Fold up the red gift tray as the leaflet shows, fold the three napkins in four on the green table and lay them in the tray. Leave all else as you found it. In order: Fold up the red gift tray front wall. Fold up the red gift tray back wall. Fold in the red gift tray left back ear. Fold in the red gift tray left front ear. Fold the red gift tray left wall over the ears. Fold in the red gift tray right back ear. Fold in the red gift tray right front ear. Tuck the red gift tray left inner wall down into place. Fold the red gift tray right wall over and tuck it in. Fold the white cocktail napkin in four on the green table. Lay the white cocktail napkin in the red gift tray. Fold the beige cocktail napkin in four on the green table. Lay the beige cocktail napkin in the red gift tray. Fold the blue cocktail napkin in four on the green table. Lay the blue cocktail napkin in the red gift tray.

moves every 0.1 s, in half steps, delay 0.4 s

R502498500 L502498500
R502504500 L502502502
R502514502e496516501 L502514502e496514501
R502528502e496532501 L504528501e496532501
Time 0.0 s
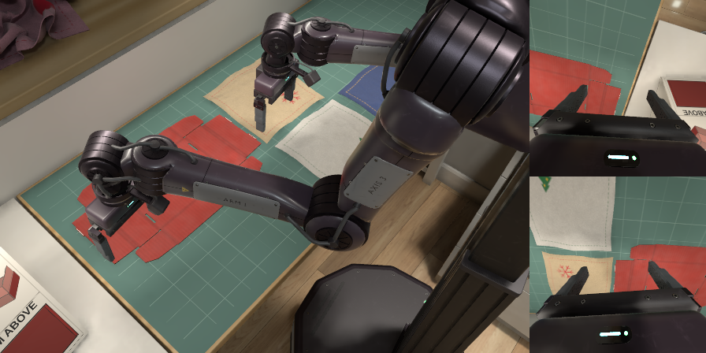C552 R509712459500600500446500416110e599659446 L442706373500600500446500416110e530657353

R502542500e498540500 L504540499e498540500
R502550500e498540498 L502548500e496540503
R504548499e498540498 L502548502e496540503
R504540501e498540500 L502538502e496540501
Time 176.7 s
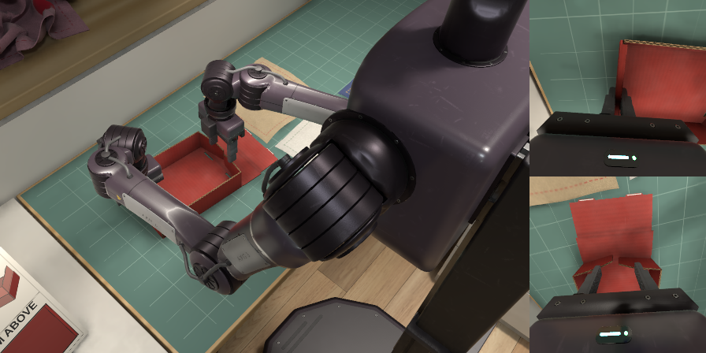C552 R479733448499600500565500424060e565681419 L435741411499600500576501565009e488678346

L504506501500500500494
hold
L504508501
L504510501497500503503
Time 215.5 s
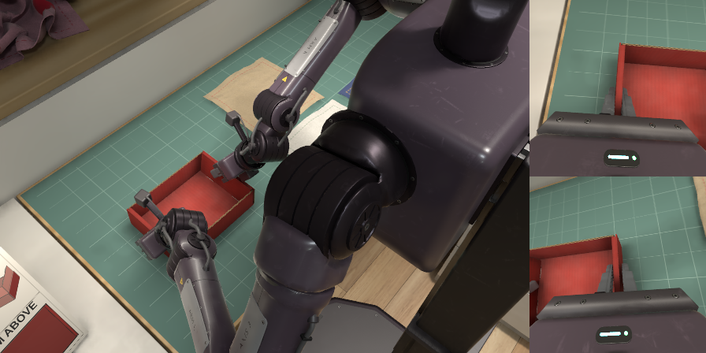C552 R476739437448579532566513574015e550637467 L442743393456581539567501574009e494673289

R505500502508500493500
R506500504509500495500
R506500504507500495500
R506500504507500495500
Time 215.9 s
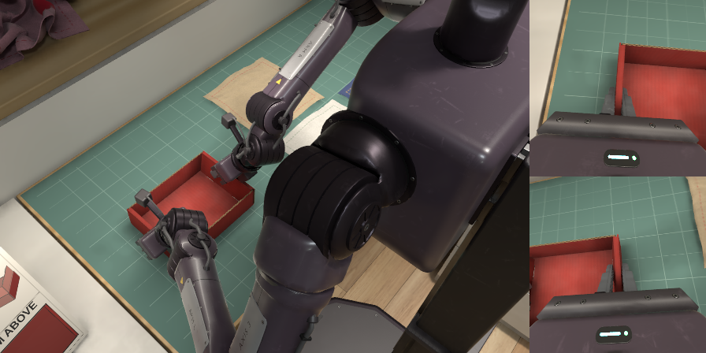C552 R476739437452580536567506574015e548639465 L442743393456581538567501574009e494673289

hold
hold
hold
R503502503503500497510
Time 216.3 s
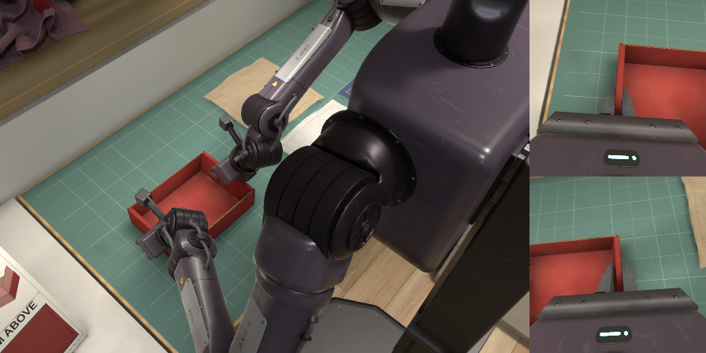C552 R476739437454580539567502574015e548640464 L442743393456581539567501574009e494673289

R500500500503500497507
R499500498
R502502499505500496500
R502504499505500496500
R502506499505500496500
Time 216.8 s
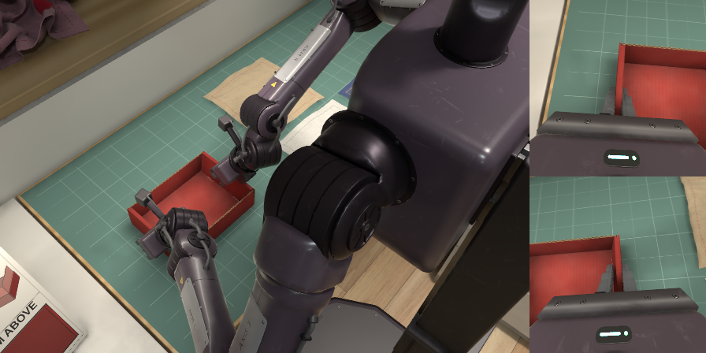C552 R476739437455580539567502574015e548640464 L442743393456581538567501574009e494673290

R503508501507500495500
R505510502507500495500
R503510501505500496500
R504510500503500497500
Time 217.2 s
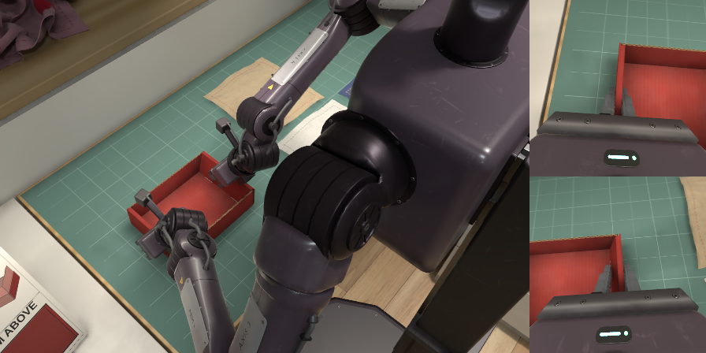C552 R475740436457580541567498574022e546642462 L442743393456581538567502574009e494673289

R505510502503500497491
R505508502501500497490 L502498499
R506506504497500499500
R507506506498500501500
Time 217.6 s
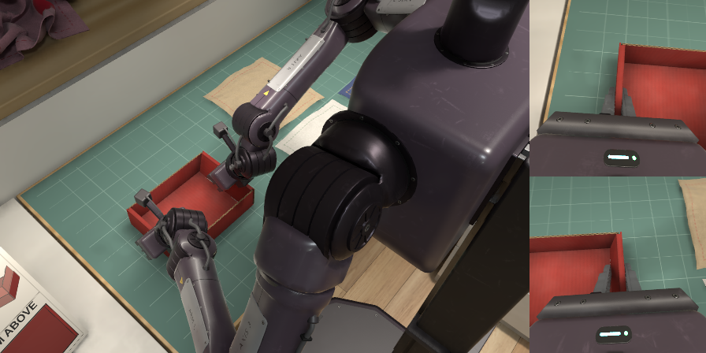C552 R475741436459579544567493574024e545644459 L442743393456581538567502574009e494673290

R506504504498500501490
R507504506496502501500
R506504504496502501500
R506504504496502501495
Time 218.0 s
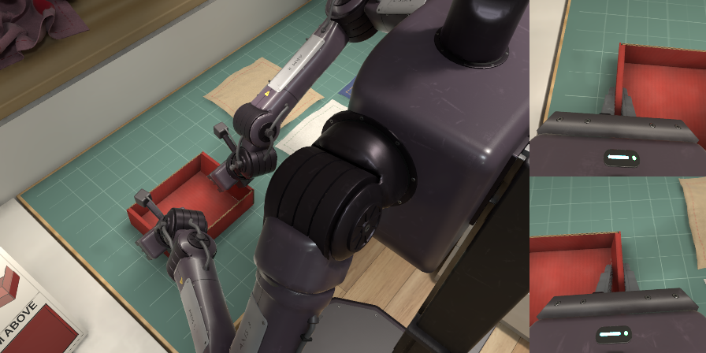C552 R475741436458579543566495575019e545643460 L442743393456581538567502574009e494673290

R506504504496500501500
R505504502498500501500
hold
hold
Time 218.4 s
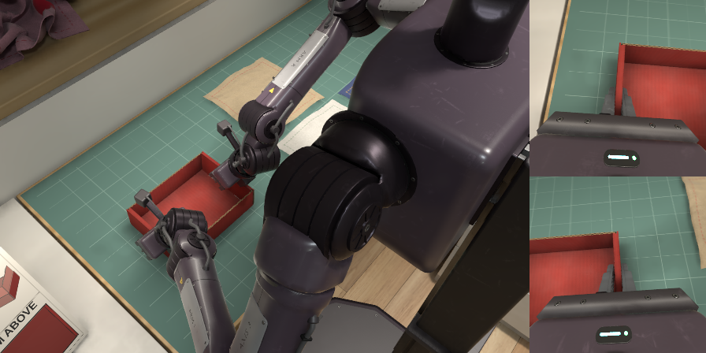C552 R476741437455580540567500575010e547642462 L442743393456581538567502574009e494673289

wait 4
R503506503500500500500
R503508501503500501500
R503510501
R503512501502500499500
R503514501502500499500
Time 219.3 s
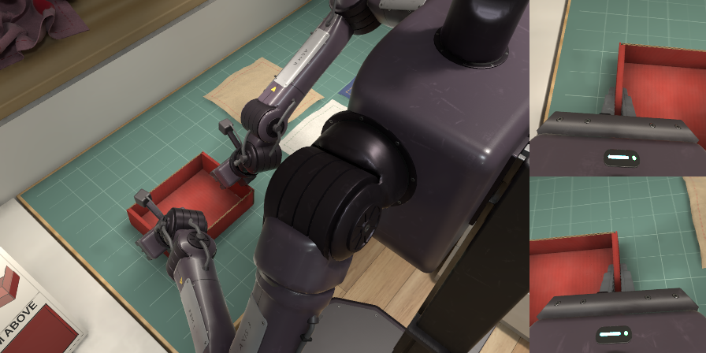C552 R476741437454580540567501575010e547641463 L442743393456581538567502574009e494673290

R504514500
R504516500
R504518500
R504520500
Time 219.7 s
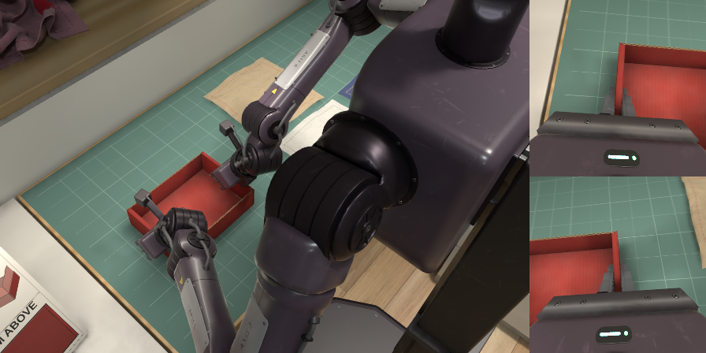C552 R476741437454578542567500575010e546642462 L442743393456581538567502574009e494673290

R504520500
R504522500
R503524501
R501500502500500500500 L501500502498500501500
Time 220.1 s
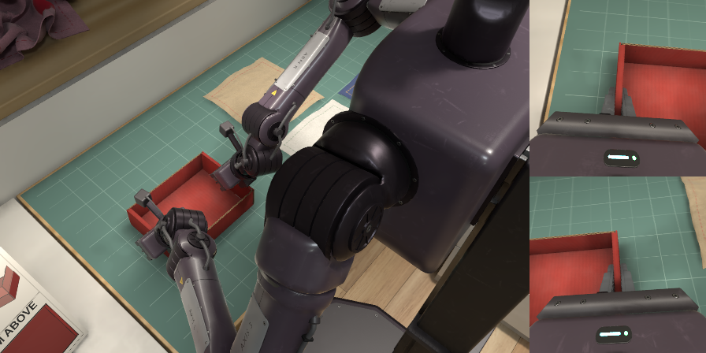C552 R476742437454578542567500575010e546642462 L442743393456581538567502574009e494673290

R503498501
R500498500503500503500
hold
hold
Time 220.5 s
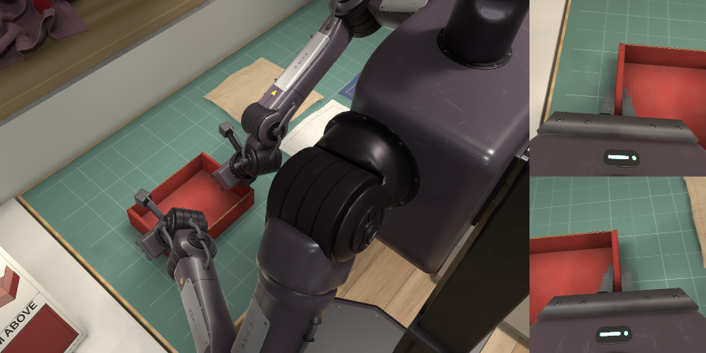C552 R476742437455580540567500575010e547642462 L442743393456582538567502574009e494674290

hold
R502498499503500503495
R504498499505500502495
R504498500506500500495
hold
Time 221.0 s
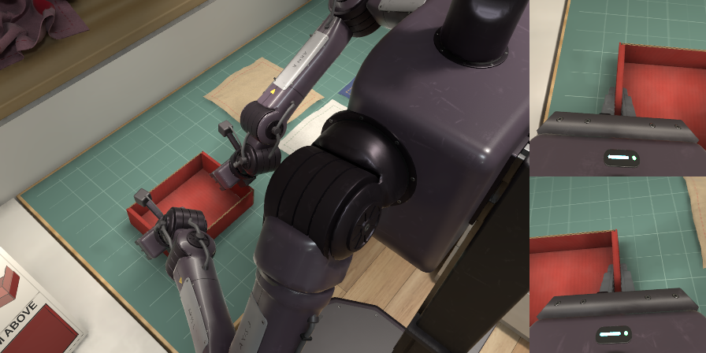C552 R476742437455580541567500574010e547642462 L442743393456581538567502574009e494673290

R503498501506500500500 L501500497
hold
hold
hold
hold
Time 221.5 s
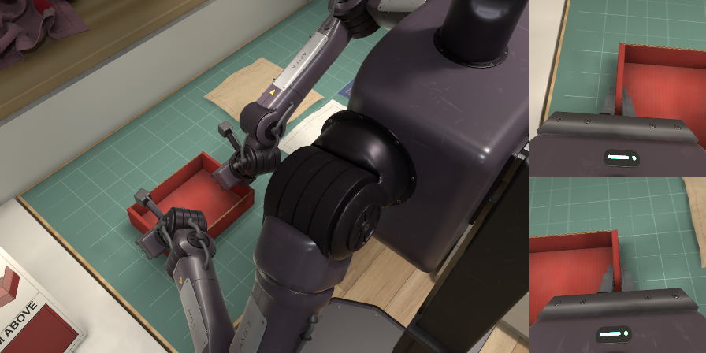C552 R476742437456579541567498574010e547643462 L442743393456581538567502574009e494673289

hold
R503500501
hold
R503504501505500502500
R503506501
R503508501508500504500
R503510501
R504512500
R505514502
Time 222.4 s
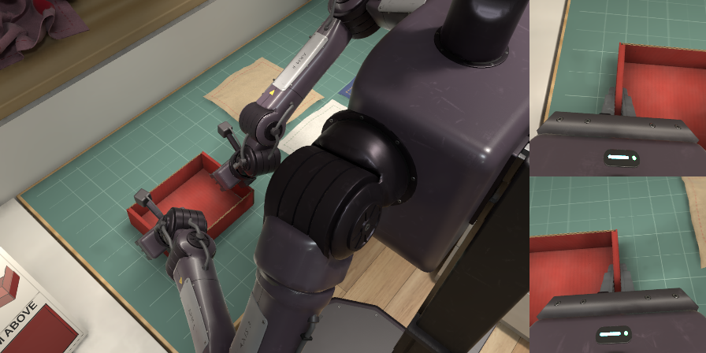C552 R476742437456579542567498575009e546643461 L442743393456582538567502574009e494673289

R505518502
R505520502
R504522500
R504524500
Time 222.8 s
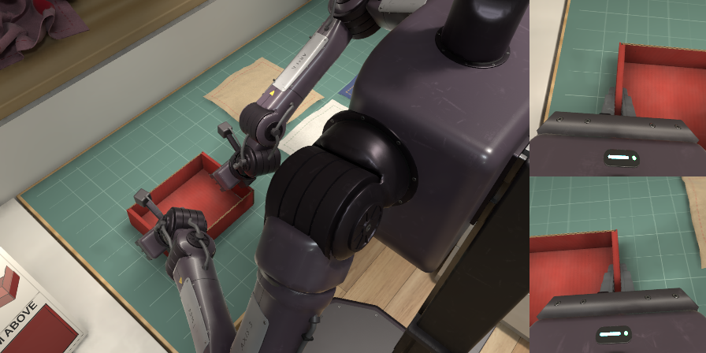C552 R476742437455579542566498575009e546643461 L442743393456582538567502574009e494673290

R504526500
R505530502508500504500
R505532502
R500500500500500500500
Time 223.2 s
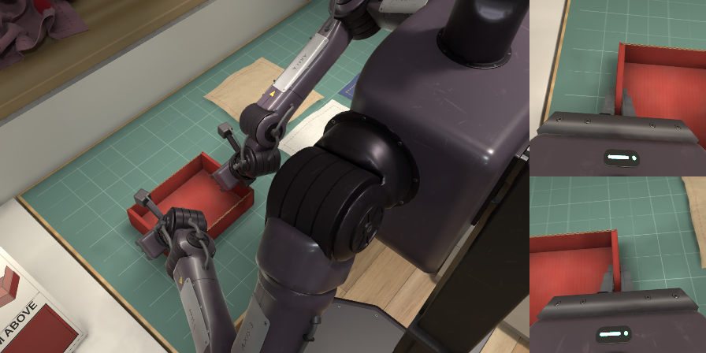C552 R476743437455579542567498575009e546643461 L442743393456582537567502574009e494673290

hold
L500500500
hold
hold
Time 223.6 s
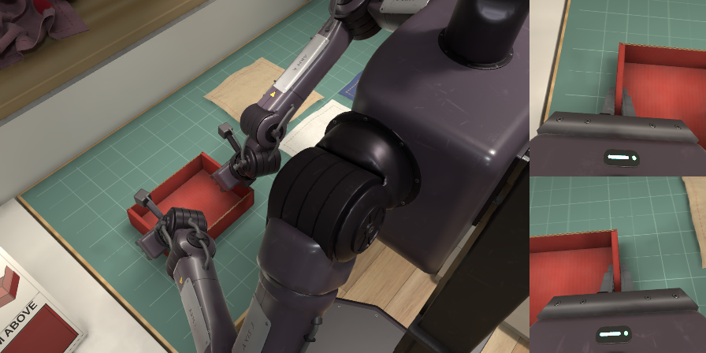C552 R476743437456580541567498575009e546643461 L442743393456582538567502574009e494674290

hold
R511496500 L513496500
R523492500 L525492499
R537490501 L536492500
R545492501 L547494500
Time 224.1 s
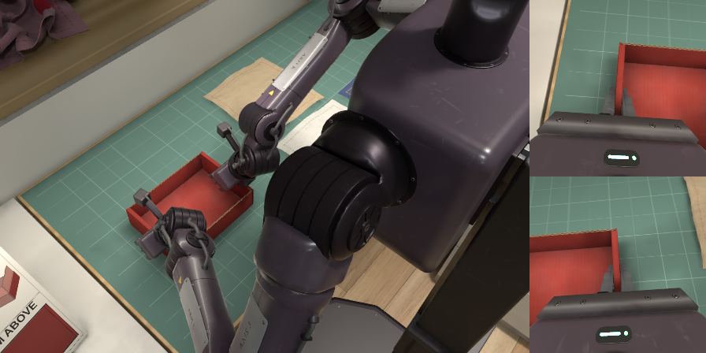C552 R476743437456580541567498575009e546643461 L442743393456582538567502574009e494673290

R549496501 L551498498
R549498501 L551500500
R549500501 L549500501
R549500501 L549500501
